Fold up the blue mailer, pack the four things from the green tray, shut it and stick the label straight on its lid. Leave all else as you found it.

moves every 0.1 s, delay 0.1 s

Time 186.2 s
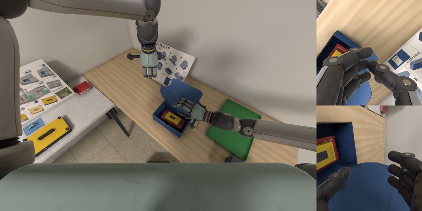C556 R534629333424537553470407521059t500461645i523537646m500538646r477538646e645565261 L494595364500599514500486599000t500507644i523496646m500492647r477497646e434505311 E500556

B502525458
Lt500497499 B503531446
B504535437
R499499499 B505538432
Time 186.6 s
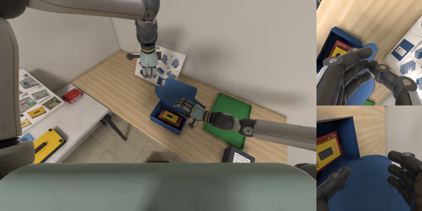C556 R534629333424537553469407521059t500461645i523537646m500538646r477538646e646565264 L494595364500599514500486599000t500507644i523496646m500493648r477497646e434505310 E500556

B506541427
B506543424
B505542427
B505540429
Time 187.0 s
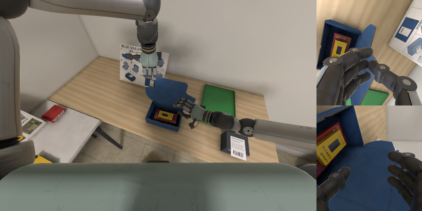C556 R534629333424537553469407521059t500461645i523537646m500538646r477538646e646565264 L494595365500599514500486599000t500507644i523496646m500492648r477497646e435505310 E500556

B505538432
B504534440
B503529448
B503523459
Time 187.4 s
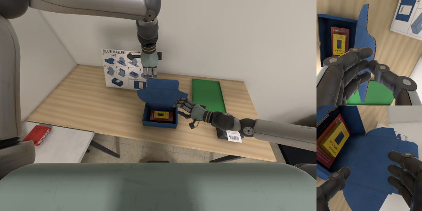C556 R534629333424537553469407521059t500461645i523537646m500538646r477538646e646565263 L495595364500599514500486599000t500507644i523496646m500492648r477497646e435505310 E500556

B502516472
B500509484
hold
hold
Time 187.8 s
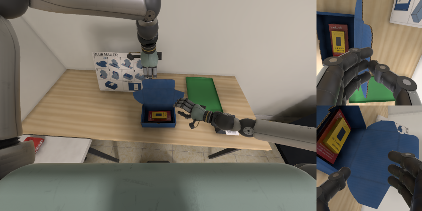C556 R534629333424537553469407521059t500461645i523537646m500538646r477538646e646565260 L495595364500599514500486599000t500507644i523496646m500492648r477497646e436505311 E500556

Lt500498499
hold
hold
hold
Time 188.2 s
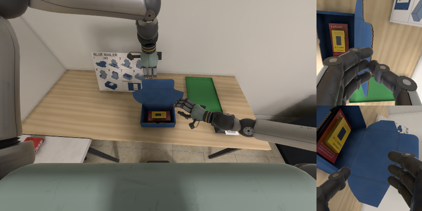C556 R534629333424537553470407521059t500461645i523537646m500538646r477538646e645565260 L494595364500599514500486599000t500507644i523496646m500492648r477497646e435505312 E500556

hold
hold
hold
R496502511t500503500i500497500m500497500r500497500 L498504500
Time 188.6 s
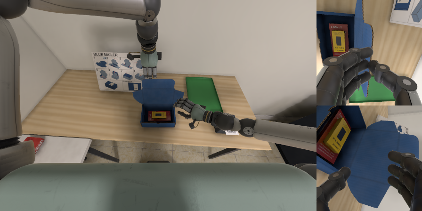C556 R534629333424537553469407521059t500461645i523537646m500538646r477538646e645565260 L494595364500599514500486599000t500507644i523496646m500493648r477497646e435505311 E500556

R493504522t500507500i500494500m500494500r500494500 L497509501
R491505527t500510500i500490500m500490500r500490500 L497510502
R491505526t500512500i500489500m500489500r500489500 L498508501500501500500
R493503519t500503500i500499500m500499500r500499500 L498506499
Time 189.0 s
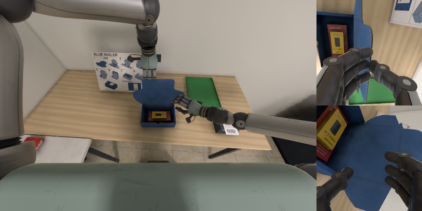C556 R531631343424537553470407521046t500467645i523531646m500531646r477531646e643568266 L494598365500599514500486599000t500507644i523496646m500493648r477497646e435507312 E500556

R495502513t500513497i500494499m500494499r500494499 L499505498
R495502510t500502500i500498500m500498500r500498500 L499504498
R495502509t500504500i500496500m500496500r500496500 L499503498
R495502509t500502500i500499500m500499500r500499500 L499504499
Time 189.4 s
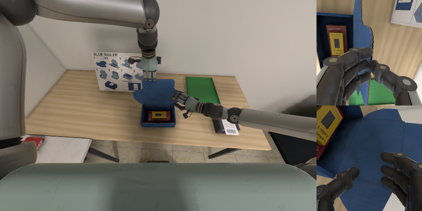C556 R529632349424537553470407521033t500475644i523526646m500526646r477526646e640570272 L494601365500599514500486599000t500507644i523496646m500493648r477497646e435508313 E500556

R496502509t500514496i500494499m500493499r500493499 L499504499
R497501505t500500501i500498500m500498500r500498500 L499502499
Rt500505499i500497500m500497500r500497500 Lt500493497i500502499m500505497r500502499
Rt500494502i500501501m500501501r500501501 Lt500483491i500507497m500511495r500507497
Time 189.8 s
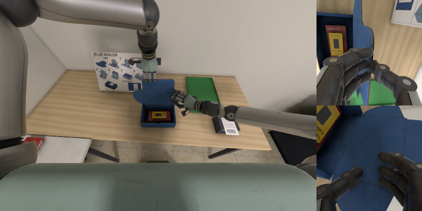C556 R528633352424537553470407521024t500481643i523522646m500522646r477522646e638571275 L494602365500599514500486599000t500507644i523496646m500493648r477497646e435509313 E500556

Lt500474484i500512494m500517492r500513494
Lt500477486i500509496m500516493r500511495
R499500501 L498502498r500508496
R499500503 L498503497m500517492r500509495
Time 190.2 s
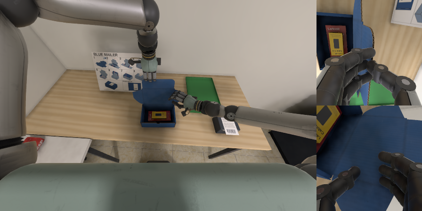C556 R528633352424537553470407521029t500477645i523523647m500523647r477523647e638571275 L494602365500599514500486599000t500504643i523500644m500492647r477500645e435509314 E500556

L498503494t500477486i500508496
R499499501 L498504490t500476485m500518492
R499499501 L498505486500500500500i500509495r500510494
L499507484501500500500t500475484
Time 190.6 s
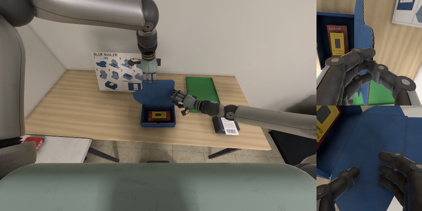C556 R528633353424537553470407521029t500476645i523523647m500523647r477523647e638572276 L494602364500599515500485599000t500504643i523500644m500492647r477500645e434509313 E500556

R499500501 L499510481502500500500m500518491
R499500500r500501500 L498512478503500500500r500510495
R499500498 L498515478504501500500
R499499497 L498516482505501500500
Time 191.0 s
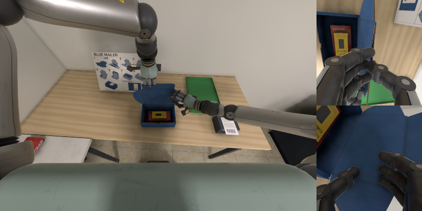C556 R528633354424537553470407521029t500476645i523523647m500523647r477523647e638572276 L494603356500598521500479598000t500504643i523499645m500492647r477499645e430508313 E500556

L499512488503500500500
hold
L499503498
R499499498 Lt500477485
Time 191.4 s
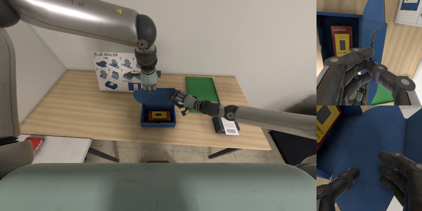C556 R528633353424537553470407521029t500476645i523523647m500523647r477523647e638572275 L494606352501597525500475597000t500503643i523498645m500492648r477499645e428509312 E500556

hold
R500499498
R510494491 L499504496
R522488480 L499507493501500501500
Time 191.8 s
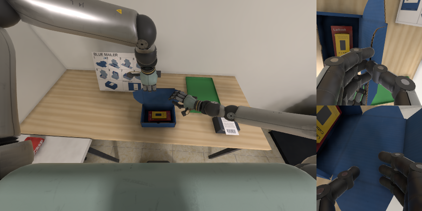C556 R528633353424537553470407521029t500476645i523523647m500523647r477523647e638572275 L494606352501597525500475597000t500503643i523498645m500492648r477499645e428509312 E500556

R533482472 L499508490502500501500
R539479469500499500500 L499508489503500500500
R531484481505493496500 L499513488506500500500e503501501
R516492499511485492500 L499518487511500501500e509502503
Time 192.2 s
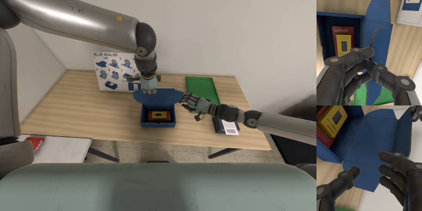C556 R542626342424537553469407521029t500476645i523523647m500523647r477523647e646563259 L494608349500596528500472596000t500503643i523498645m500492648r477498646e427510313 E500556

R510497511515481490500 L499521489513500501500e512506506
R509496513515480490500 L498521491512500500500r500512493e514509507
R508496511515480490500 L498521493511500500500e517509507
R508496509515481490500 L499519496510500500500
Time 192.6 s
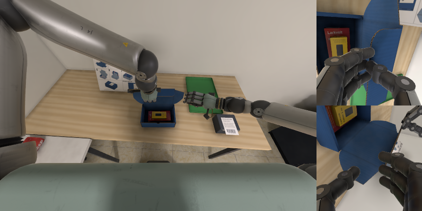C556 R548624344416539538454412489029t500476645i523523647m500523647r477523647e646560258 L494617344500589545500455589000t500501642i523503643m500490648r477502644e431511314 E500556

R508495509516481490500 L499515501501500500500t500481487i500502499m500521491r500503498
R508494510516480490500e494495522 L498512506490500500500t500484490i500499501m500520492r500499501
R507496511515481489500 L498511508490500500500t500486491i500498502m500520492r500497502
R505497512515481489500 L498512506t500489493i500497502m500519492r500497502
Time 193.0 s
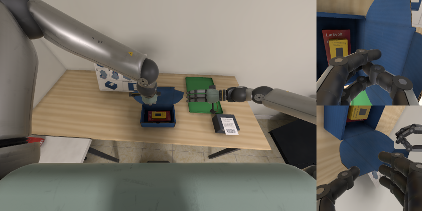C556 R552622349413544523450426455029t500476645i523523647m500523647r477523647e644559265 L493624346500590543499457590000t500498641i523508640m500488649r477509640e433516317 E500556

R504498511515481489500 L499508502t500491495i500496502m500518493r500496502
R503497511515481490500 Lt500492496m500517494r500497502
R501498511515480489500 L500489496t500495497i500496502m500515495r500496503
R499499512515481489500 L499476494t500500499i500495503m500512496r500495503
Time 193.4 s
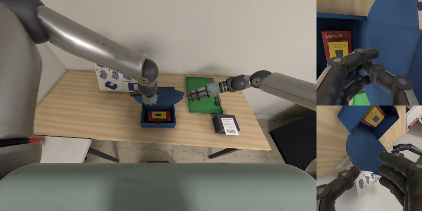C556 R554622353416554510458447427029t500476645i523523647m500523647r477523647e641556275 L494627347500591541500459591000t500499642i523504642m500488649r477505642e433519317 E500556

R497499513515481489500 L498470497t500505501i500494503m500508497r500494503
R496500513515481489500 L499470503t500506502i500494503m500506498r500494503
R496500513515481490500e480481529 L499467508499500500500t500504501m500506498r500496502
R497500513515481490500e480482527 L500463511t500501500i500498501
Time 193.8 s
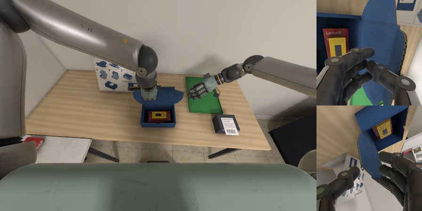C556 R554622359424565500476471407029t500476645i523523647m500523647r477523647e634551287 L494614347500591541500459591000t500504643i523498646m500490648r477499646e431512314 E500556

R498499508510487493500e484489518 L499472507
R498499501504495497500e494495508 L499489501
hold
hold
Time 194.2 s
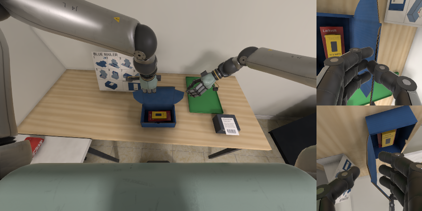C556 R553622362430571497489485402029t500476645i523523647m500523647r477523647e629545294 L494605350500591540500460591000t500505643i523497646m500491648r477498646e428506310 E500556

hold
hold
hold
R499499499 L498500500
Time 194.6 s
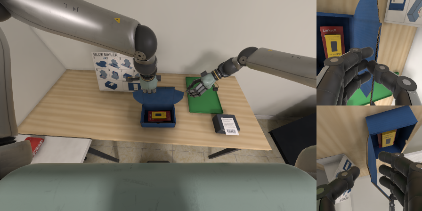C556 R553622362430571497489485402029t500476645i523523647m500523647r477523647e629545294 L494605350500591540500460591000t500505643i523497646m500491648r477498646e428506311 E500556

hold
hold
L500496500
L502494502t500503500i500497500m500501499r500496500
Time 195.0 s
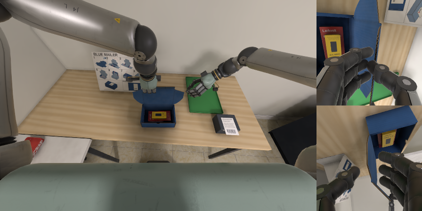C556 R553622362430571497489485402029t500476645i523523647m500523647r477523647e629545294 L494605350500591540500460591000t500505643i523497646m500491648r477498646e428507311 E500556

L504495503t500512501i500488501m500492499r500488501
L504497504t500520501i500483500m500484500r500481500
L504498504t500518501i500483500m500485499r500483500
L504500504i500489500
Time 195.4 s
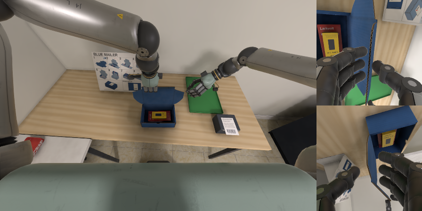C556 R553622362430571497489485402029t500476645i523523647m500523647r477523647e629545294 L495603353500591540500460591017t500517644i523485646m500482648r477485647e430506311 E500556

L502504502m500496499
L500508499e504503502
L500512497t500501500
L501514495
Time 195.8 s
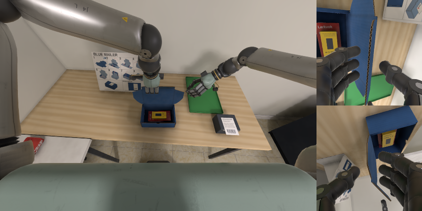C556 R553622362430571497489485402029t500476645i523523647m500523647r477523647e629545294 L497605354500592540500460592032t500525645i523478646m500476647r477478646e431507312 E500556

L501514491t500499500m500501500
L499512488
L498511487
L499512488
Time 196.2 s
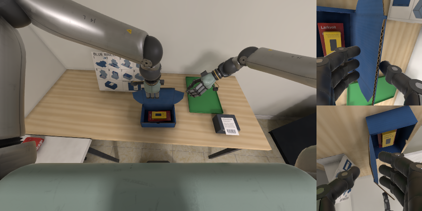C556 R553622362430571497489485402029t500476645i523523647m500523647r477523647e629545294 L497612350500591540500460591031t500525645i523477646m500477647r477477646e433510313 E500556

L499515490
L499517492
L499518495
L499518498t500499501
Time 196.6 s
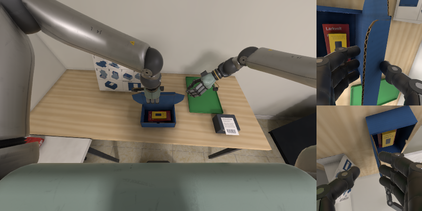C556 R553622362430571497489485402029t500476645i523523647m500523647r477523647e629545294 L497618347500591541500459591031t500525645i523477646m500477647r477477646e434513315 E500556

L498518500
L498516502
L499512504t500498500e504508504
L499510505t500498500e504506503
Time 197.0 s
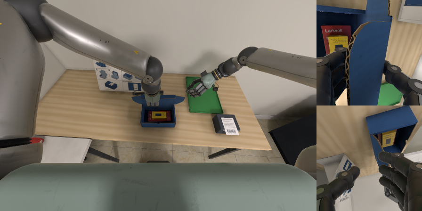C556 R553622362430571497489485402029t500476645i523523647m500523647r477523647e629545294 L497626347500591540500460591031t500526646i523477646m500477647r477477646e436518317 E500556

L499508505t500498499
L499506505
L499503503t500498499
L499501500
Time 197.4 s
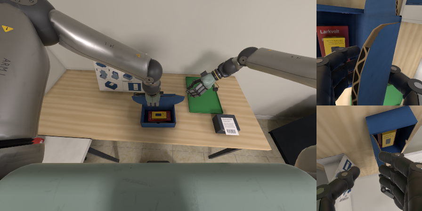C556 R553622362430571497489485402029t500476645i523523647m500523647r477523647e629545294 L497630350500592540500460592030t500524645i523477646m500477647r477477646e437520319 E500556

hold
hold
Lt500500499
Lt500501500
L500499498
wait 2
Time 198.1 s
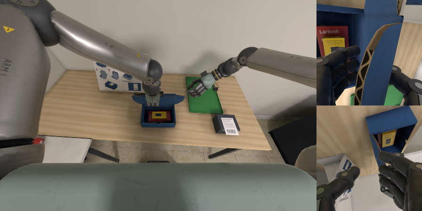C556 R553622362430571497489485402029t500476645i523523647m500523647r477523647e629545294 L497630350500592540500460592030t500524645i523477646m500477647r477477646e437521319 E500556

hold
L499488499t500499500
L500477500
L501470502
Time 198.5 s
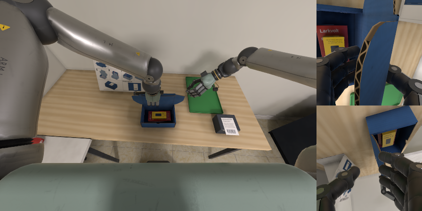C556 R553622362430571497489485402029t500476645i523523647m500523647r477523647e629545294 L497626350500591540500460591030t500525645i523477646m500477647r477477646e437520318 E500556

L502469503
L507471504t500501500
R497499499 L512475504
R487501497500502499500 L518483502
